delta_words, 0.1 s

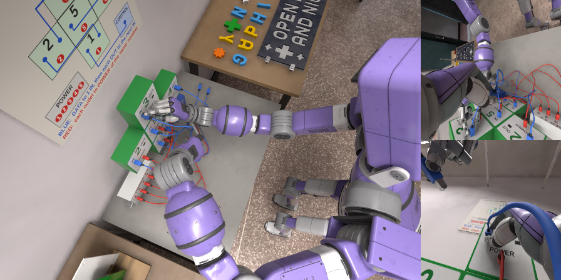R -203 721 359, -97 -10 -23, 9 -100 2, 3, tips 15 35 125, 16 61 126, 7 45 63, -10 43 56. L -96 736 240, -51 80 32, -78 -27 -56, 3, tips 15 -35 124, 16 -59 126, 6 -45 63, -10 -44 55. Base. Camera 1094, -1 93 36, 100 1 0

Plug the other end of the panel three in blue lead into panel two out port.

R right 0 open 3t501496499i500503499m500500501r500500500 L right 0 close 3t502488496i502512496m500500500r500500500
